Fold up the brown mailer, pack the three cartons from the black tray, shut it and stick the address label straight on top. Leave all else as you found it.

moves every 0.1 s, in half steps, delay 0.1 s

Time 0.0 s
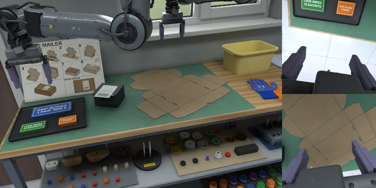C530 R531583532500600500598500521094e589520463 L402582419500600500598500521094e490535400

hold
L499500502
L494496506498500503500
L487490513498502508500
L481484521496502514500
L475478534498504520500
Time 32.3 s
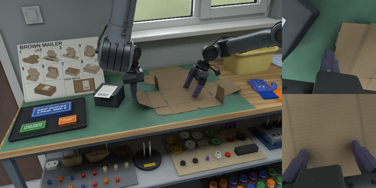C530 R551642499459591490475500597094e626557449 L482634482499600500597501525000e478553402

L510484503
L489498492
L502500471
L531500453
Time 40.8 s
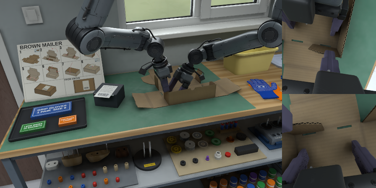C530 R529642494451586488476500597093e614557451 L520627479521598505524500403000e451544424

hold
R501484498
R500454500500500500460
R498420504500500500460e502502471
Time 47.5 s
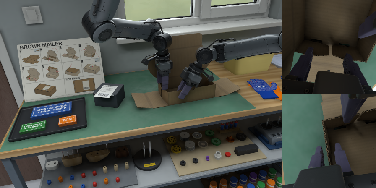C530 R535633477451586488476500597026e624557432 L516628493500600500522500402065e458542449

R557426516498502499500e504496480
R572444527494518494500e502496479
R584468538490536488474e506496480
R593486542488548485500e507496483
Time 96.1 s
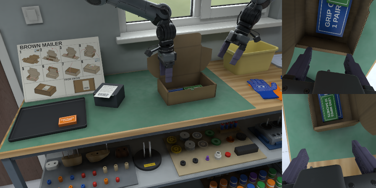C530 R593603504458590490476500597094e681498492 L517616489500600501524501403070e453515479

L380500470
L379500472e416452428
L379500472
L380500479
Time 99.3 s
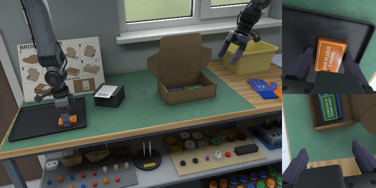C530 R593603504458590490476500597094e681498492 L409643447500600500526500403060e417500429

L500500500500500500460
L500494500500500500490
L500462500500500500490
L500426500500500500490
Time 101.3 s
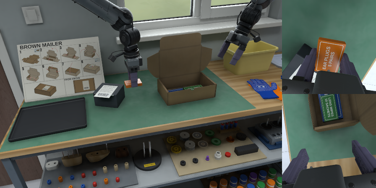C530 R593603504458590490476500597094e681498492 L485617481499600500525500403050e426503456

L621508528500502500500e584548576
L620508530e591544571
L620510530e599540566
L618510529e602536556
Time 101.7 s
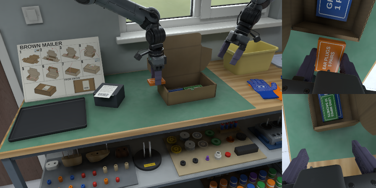C530 R593603504459590490476500597094e681498492 L512619487499600500524500403050e444513473

L604508526e593530542
L584504522e576520531
L546502511
L514502503
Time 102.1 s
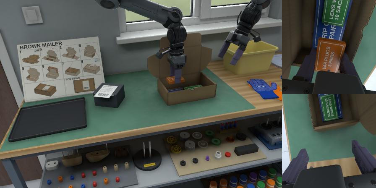C530 R593603504459590490476500597094e681498492 L533621492499600500524500403050e465520483

hold
hold
L500528500
L499558502
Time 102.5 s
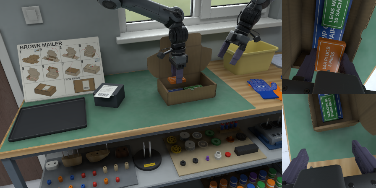C530 R593603504458590490476500597094e681498492 L534622492499600500524500403050e467520484

L498574499
L497574501
L499550502
L500522500503500499516
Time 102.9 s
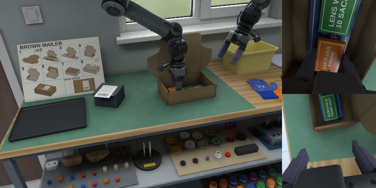C530 R593603504459590490476500597094e681498492 L533637492499600499524500403050e471527481

L497508501
hold
hold
L500500500
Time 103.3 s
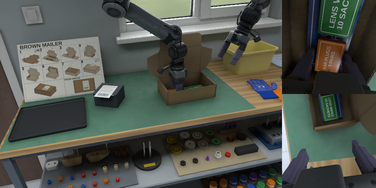C530 R593603504458590490476500597094e681498492 L533639492500600500524501403066e472528480

hold
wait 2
L500466500e490482511
L500428500e477468517
L493406501e462460516
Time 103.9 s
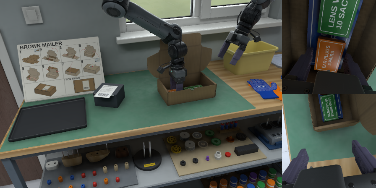C530 R593603503458590490476500597094e681498492 L533636492500600501524501403066e471526481

R499496502500500500460 L483398498500500496470e446456508
R489468508497500505460 L462404496503500481500e400448479
R478436520496500512460 L438416492507500470500
R468414526496500516500 L421428488508500463500
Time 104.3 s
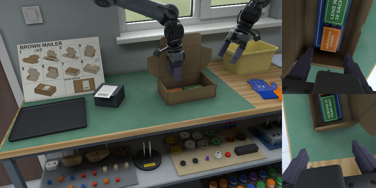C530 R592600505457590489476500597094e681497492 L529615492506600502524501403066e456516481

R467402528495498518500e510462503 L415438485509500462500
R461400531494498520460 L413442490509500462500
R451406537494500520469 L412442499510500460500
R432426543493500521500 L422448531510500460500
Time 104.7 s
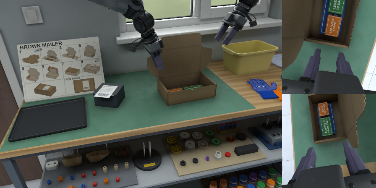C530 R585579511446583486475500597053e684489492 L511600489533594508524500403036e426503456

R417452546494500520500 L439458565511500463500
R415478546497500519500 L463472582508500472500
R428500534496500516500 L483486575505500482500
R461508518 L497494544503500490500
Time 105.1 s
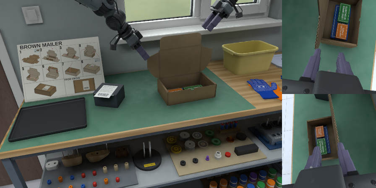C530 R568568521434573483475500597036e676490500 L497591501556582514524500403036e418494442

R488504505 L500500513
hold
hold
hold
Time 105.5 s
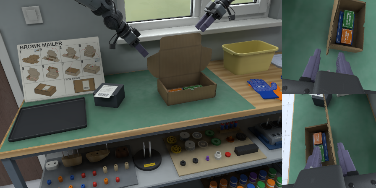C530 R563569523432571482475501597036e673493502 L497590506559579515524500403036e418495444

hold
R479524493e483510511 L512516502e506506514
R456548488e464526522 L524532506e515516528
R445558484e455538521 L529538509
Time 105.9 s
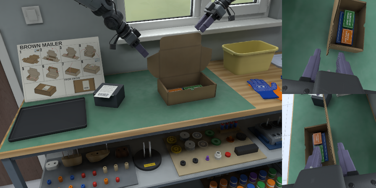C530 R561571522432571482475500597036e671494503 L498592507559579515524500403036e419496445

R447556485502500501488e455540517 L528538506500500500488
R460542490 L520528504
R476524494500500500464 L512516504500500500464
R488510496 L506508501
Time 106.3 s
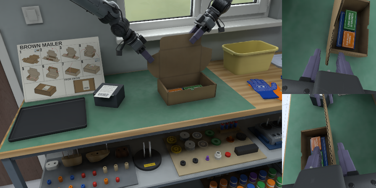C530 R550582520431571482475500597036e662502507 L504600508559579515524500403036e423501451

hold
L500500500
hold
hold
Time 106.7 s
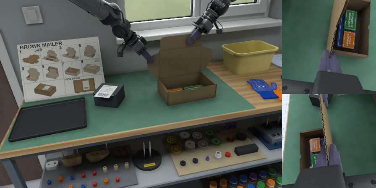C530 R548584519431571482475500597006e660503508 L505601508560579515524500403003e423501451

R501500498504500502500
R500502496522500505500
R503502490544498512500
R503504486561498517500
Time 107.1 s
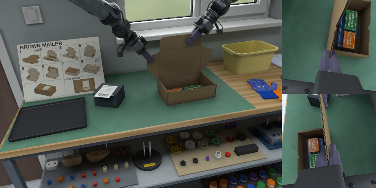C530 R548584519430570488476492597006e662503506 L505601508559579515524500403002e423501451

R502506483575498521500e545534445
R502510483583498523500e534548439
R501512485586498525500e516566436
R502514488587500523500e493580440
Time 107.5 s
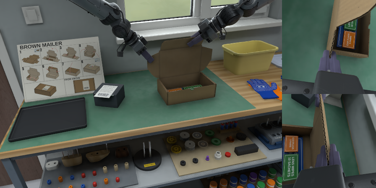C530 R549585516421557523480441578006e672510495 L505601508559579515524501403002e423501451

R501516489587500523500e471586448
R501518494589500524500e450588453
R499520497588500522500e430590456
R498518499584502522500e417588456
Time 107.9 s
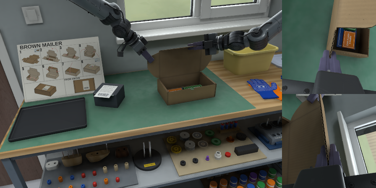C530 R550588514414516549495403523006e667528483 L505601508559579516524501403002e423501451

R497516501579502521500e407586444
R497514501569502519500e404578433
R497510501558502515500e404564433
R498508499532502508500e440538455
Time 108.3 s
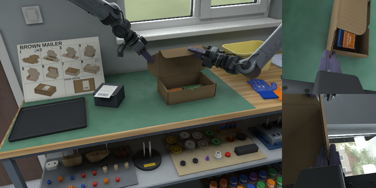C530 R550591515415473545510407464006e648546472 L505601508559579516525501403002e423501451

R499502497504502502500e494508486
R501496498473502495500e551476518
R502492496452500488500
R502488496438500485500
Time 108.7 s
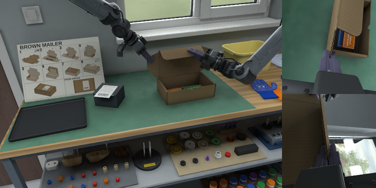C530 R549591515416470545510409459006e646548469 L504601509559579516524501403002e423501451

R502486496425500483500
R501486498423498482500 L504500497
R500488500432498482500
R500492500454500489523
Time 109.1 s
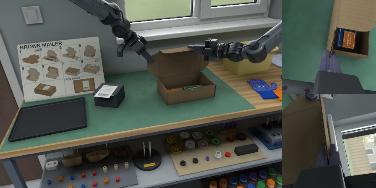C530 R550588514414509551497401513006e666533477 L504601508559579515524500403002e423501451

R501496498480500496500
R499500497
hold
hold
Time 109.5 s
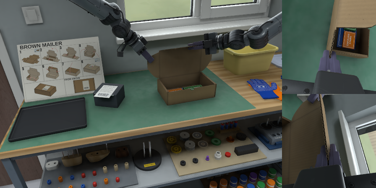C530 R550587514415525547492406534006e671527479 L505601508559579515524501403002e423501451

hold
hold
hold
R504496500492500498500
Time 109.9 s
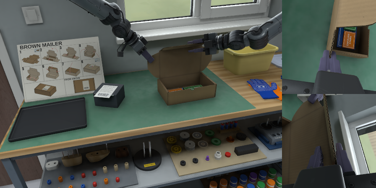C530 R550587514415524547492406533029e670527479 L505601508559579515524500403002e423501451

R514490496478500495500e522468514
R532480487472500492500
R555472477477500492500
R575470474469500490506
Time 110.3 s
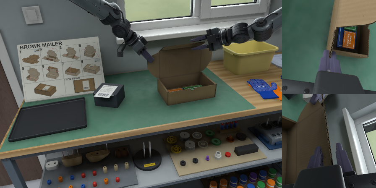C530 R555584512416535543488413547029e675521481 L505601508559579515524500403002e423501451

R588472479452500484500
R590486505441502480500
R584512538435504477500
R571532562434502474500
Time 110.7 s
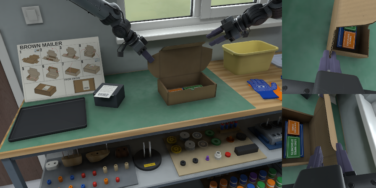C530 R574580510423558526480438576036e690501477 L505601508559579515524500403002e423501451

R565542575434502474500
R540546571436504475500e445502582
R502552556441504475500
R473552533457502482500
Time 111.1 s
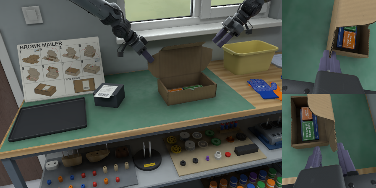C530 R585590525436577495475485596035e685497488 L505601508559579515524500403002e423502451

R461550509480500491500
R469542495495500497488
R480528494
R490514497500500500464
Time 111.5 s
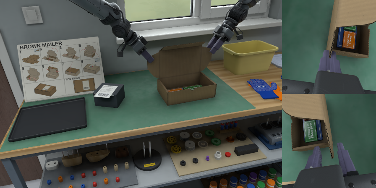C530 R578600526440579484475501597035e671503499 L505601508559579515524500403002e423502451

hold
R499500502
hold
hold
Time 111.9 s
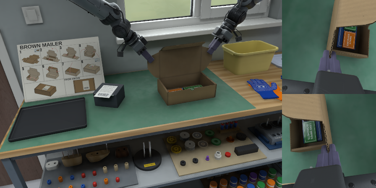C530 R578601527440579484475501597003e670505500 L505601508559579515524500403002e423502451

hold
R500500496502512501500 L502500496500488500500
R501500489500532500500 L503500490500468500500
R500502478500554500500 L510502481500446500500
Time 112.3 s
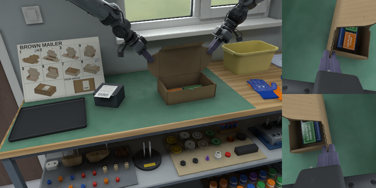C530 R578601526439579489482500598002e671505499 L505600508558579519531501405002e423502450

R496502473500574500500e547512441 L515502476500424500500
R492500469500590500500e534520444 L522500475501410498500
R486500470499596502500e515538451 L528500481503404499500
R484502474499586502500e494550465 L528500485503414499500
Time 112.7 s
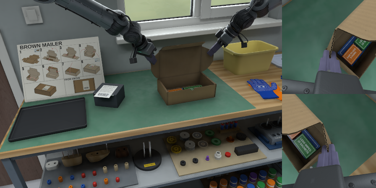C530 R577600520444579526541499591002e680508487 L508600503536579549580501440002e421506439

R484502483499564502500e481550481 L523502492504436497500
R486502488501550503500e475546487 L518502496504452497500e543568496
R486500488502546501500e470554480 L517500498503454499500e554572497
R489502487502540501500e468558472 L516502495503458499500
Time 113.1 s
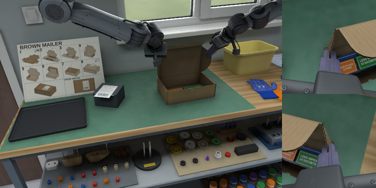C530 R574600517463578550580499560002e677518481 L512600501509578562599501484002e429521438

R493504492501528503500 L512504495503472499500
R495502497501518503500 L507502499504482500500
R494502499502514501500 L505502503504486502500
R496502495502514501500 L504502500502486501500
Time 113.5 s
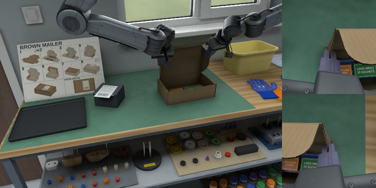C530 R573601515473577558590500543002e671528477 L515601501496577563600501505002e440532441

R496500495502514501500 L504500500503486499500
R496500495502514501500 L507500499503486499500e541532504
R495502497501514503500 L506500501503486499500e546540481
R496502495501514503500 L512502499503486499500e551546459
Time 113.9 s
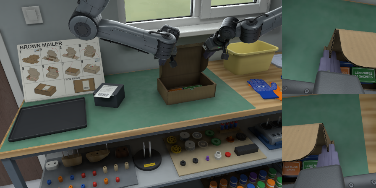C530 R572601514479576561594500533002e666532478 L516601501489576564599500516002e448538444

R496500495502514501500 L520498501504488497500e565556415
R495502493504514502500 L509502496504486500500e571556379
R493508483512512507500e452536488 L502510483516486504500e565540390
R495512475525512509500e453552452 L504512475528488506500e555524414
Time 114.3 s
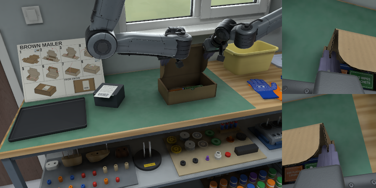C530 R571601513485574565598500522002e658536479 L518601500482574565596500528002e462550427

R502520467535510512500e467558412 L507520470538490509500e550516418
R509528462547506514500e483552382 L510528464548494512500e550508413
R513536457556502514500e482542375 L511536458556500514500e557504417
R514540460559500513500e466534380 L508542459557502516500e575502431
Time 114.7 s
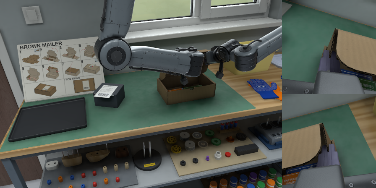C530 R572607506483549586598504517002e651548462 L519606493473549583595497532002e473553408

R512540468554498513500e449530391 L506542467552502516500e592506454
R510538476546498511500e432524405 L504540475545502513500e600506478
R508534481537498506500e421518418 L503534481536502510500e602504500
R505522487520500504500e446510449 L500522487520500506500e569502507
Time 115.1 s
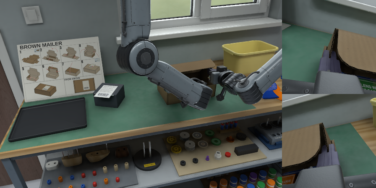C530 R574615500478511597598504521002e640555439 L521615487472510596596496528002e492554398

L501510494e526500502
hold
hold
R500500500500500500522
hold
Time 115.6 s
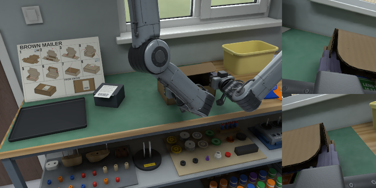C530 R574617499478506597598504522002e634556433 L521617486473505596596497528002e500555399

hold
hold
hold
hold
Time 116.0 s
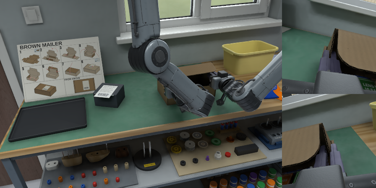C530 R574617499478506597598503522017e634556433 L521617486472505596596497528002e500555399

R500500500
hold
R503500486
R509498462e503494463
R531496446494498494500e544484451
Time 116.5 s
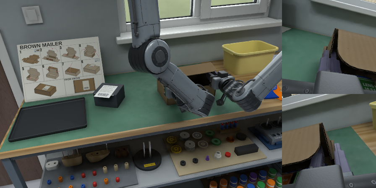C530 R574617498478506597598504522024e634556432 L521617486472506596596497528002e500555399

R566492447483494484500e608464458
R580480468474488477540e646444484
R563464484464484474540
R542458493459484474540
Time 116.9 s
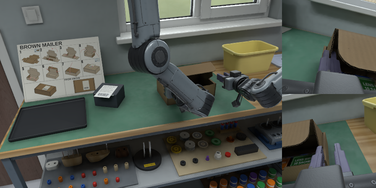C530 R586614487475520595597496526024e654548424 L521617486472505596596497528002e500555399

R530454495458480473540
R507442504452466468540
R485430512450456462540
R473442513464458470527
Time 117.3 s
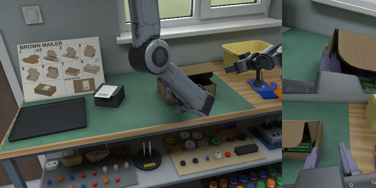C530 R593604486469557576588487546049e680531435 L521617485472505596596497528002e501555399

R467466507477466479500
R465478506484472483500
R466480509486472484500
R467480507485470485500e502482564
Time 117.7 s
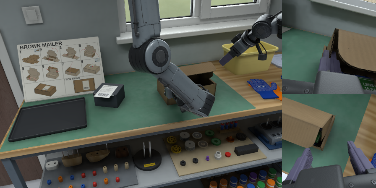C530 R587595489465577553569483571076e687523447 L521617486472505596596497528002e501555399

R468482506485472485500e497480578
R470488505489476487500e489486573
R472494501490478488500e480498564
R474498498489478490500e469510563
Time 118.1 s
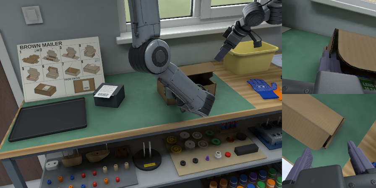C530 R580591490465586538550483585076e686519462 L521617486472506596596497528002e501555399

R476498499489478490500e457516568
R476500499489478490500e445520570
R475500500488480489500e434522574
R475500500488480489500e429516575
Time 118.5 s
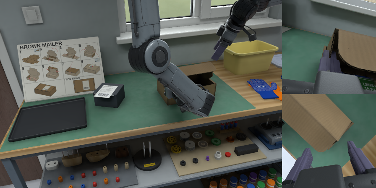C530 R574590490467591526533485593076e678522476 L521617486472505596596497528002e501555399

R475498500489480487500e429506575
R459512505486468484500e406500588
R430534517478448477500e366496603
R411544519471440473500e338478609
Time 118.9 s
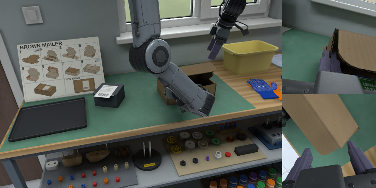C530 R568590491472595513513490599076e662524493 L521617486472505596596497528002e501555399

R412542494466452478500e341462590
R427542475468470483500e367464559 L500500500
R458542476481486490500e417478529
R487538486e467488512 L501500498501502498522
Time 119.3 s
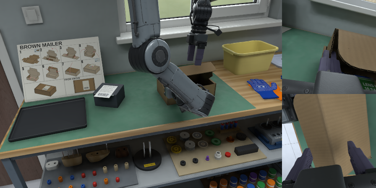C530 R550600491489598483478514596076e629518511 L521617486472505596596497528002e501555399

R501524494 L503500499
L500500500500500500500
R498500499 L500500500
hold
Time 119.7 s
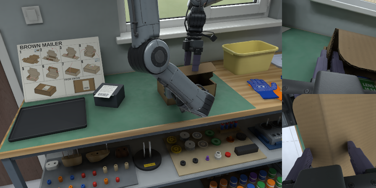C530 R549605489491598481476517596076e624516513 L521617486473505596596497528019e500555399

hold
L501500494
L508498472e513492475
L508498450497502501500e506484449
